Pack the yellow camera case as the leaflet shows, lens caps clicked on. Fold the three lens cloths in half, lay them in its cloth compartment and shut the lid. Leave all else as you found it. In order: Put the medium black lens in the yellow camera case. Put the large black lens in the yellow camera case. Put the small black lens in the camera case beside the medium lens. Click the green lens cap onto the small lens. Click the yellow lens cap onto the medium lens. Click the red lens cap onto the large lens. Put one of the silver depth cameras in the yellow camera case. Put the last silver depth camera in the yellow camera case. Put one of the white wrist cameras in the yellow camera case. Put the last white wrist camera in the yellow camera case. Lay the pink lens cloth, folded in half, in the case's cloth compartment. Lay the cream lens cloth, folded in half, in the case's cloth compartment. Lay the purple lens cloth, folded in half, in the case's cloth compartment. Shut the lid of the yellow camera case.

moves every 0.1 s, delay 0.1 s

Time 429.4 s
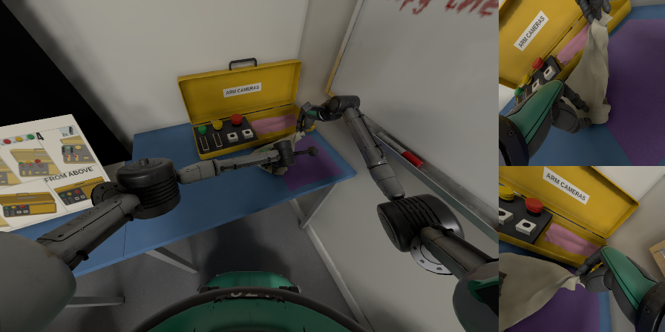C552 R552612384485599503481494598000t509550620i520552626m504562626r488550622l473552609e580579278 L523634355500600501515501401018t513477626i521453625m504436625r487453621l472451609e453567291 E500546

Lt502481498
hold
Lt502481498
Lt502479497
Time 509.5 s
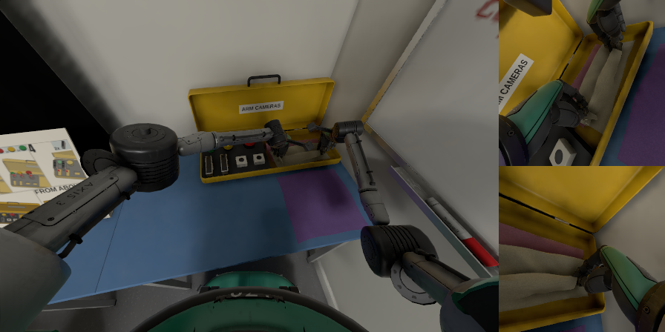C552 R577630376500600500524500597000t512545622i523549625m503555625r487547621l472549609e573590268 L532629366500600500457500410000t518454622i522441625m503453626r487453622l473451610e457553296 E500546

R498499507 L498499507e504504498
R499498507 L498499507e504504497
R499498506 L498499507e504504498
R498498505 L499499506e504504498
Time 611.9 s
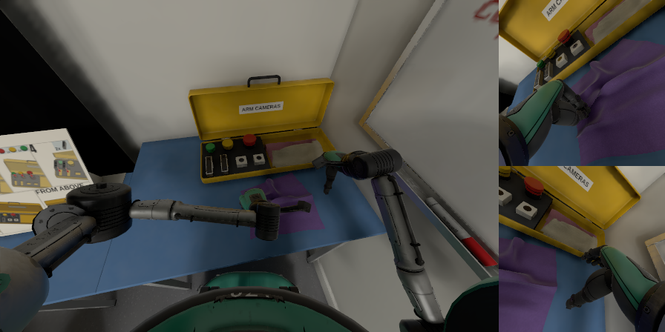C552 R561613328500600499504501600092t515493625i521600626m504600625r487600622l473598605e581599230 L507634308501600502524502403000t513459625i522456624m503455624r487453622l473451609e428576283 E500546

Lt505475490i501511495
hold
Li502510496
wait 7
L497501500500501501500
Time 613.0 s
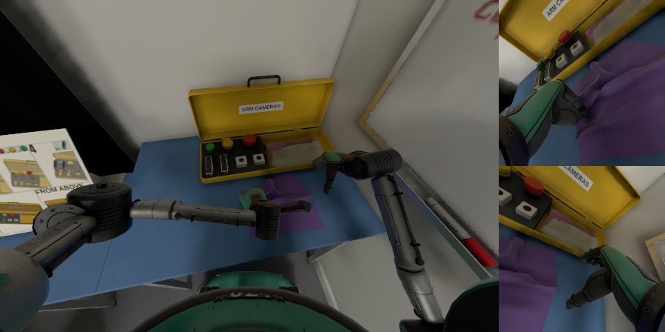C552 R561613327500600499504501600092t515493625i521600626m504600625r487600622l473598605e581599230 L507634308501600502524502403000t512460625i518454624m503454625r487453622l473451609e428576283 E500546

L497498500
L499495500500501500500
L500492500500501500500
L501491499500502500500
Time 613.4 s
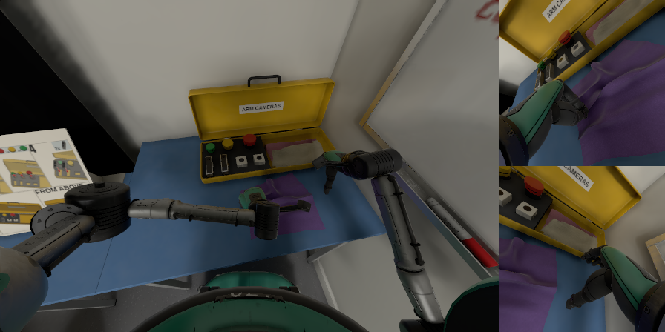C552 R561613327500600499504501600092t515493625i521600626m504600625r487600622l473598605e581599230 L506632308500600502523502403000t511460625i518454624m503454625r487453622l473451609e428576282 E500546

L501492499
L500492500499501500500
L500492500499502500500t504497500i503495502m501496501r500496500l500496500
L501492500
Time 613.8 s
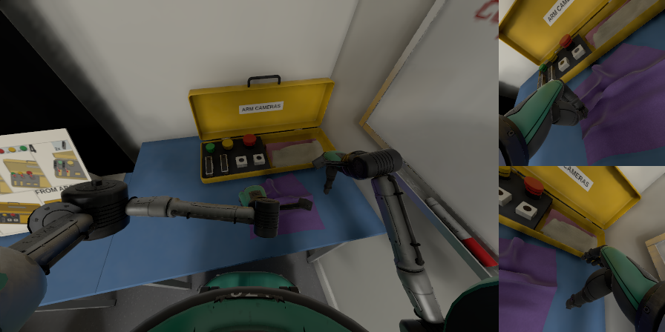C552 R561613327500600499504501600092t515493625i521600626m504600625r487600622l473598605e581599230 L506629308500600501521501402000t511460625i518454624m503454625r487453622l473451609e427575283 E500546

L501493499500501500500
Lt502497499m500499500
hold
L500500500t502497499i500501500
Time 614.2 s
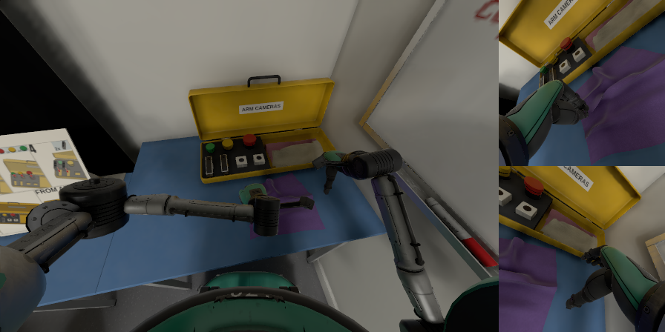C552 R561613327500600499504501600092t515493625i521600626m504600625r487600622l473598605e581599230 L507627308500600501519501402000t514459625i521449626m504450625r487449622l473447609e427574284 E500546

Lt502496499
hold
hold
Li500502499
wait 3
Lt501496498
hold
hold
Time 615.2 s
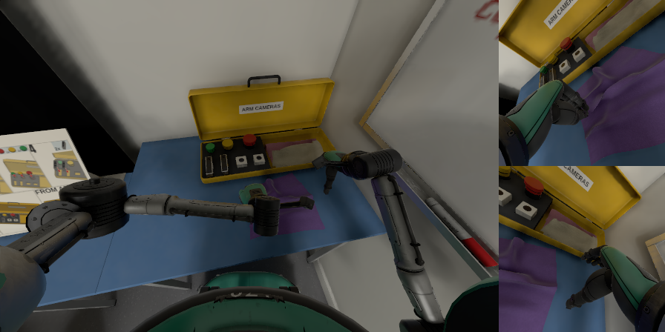C552 R561613327500600499504501600092t515493625i521600626m504600625r487600622l473598605e581599230 L507627308500600501519501402000t514458625i521449626m504450625r487449622l473447609e427574284 E500546

Lt501495499m500501499
hold
hold
hold
Lt501496499
hold
hold
hold
hold
hold
hold
hold
hold
hold
hold
hold
hold
hold
hold
hold
Lt501497499
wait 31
Lt501496499
hold
hold
hold
hold
hold
hold
hold
hold
hold
hold
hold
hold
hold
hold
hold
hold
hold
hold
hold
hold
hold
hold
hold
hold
R497503498500498500500t500503500i500497500m500496500r500497500l500496502 L497497498500506500500t501497499i500501500m501500500r500499500e493493503
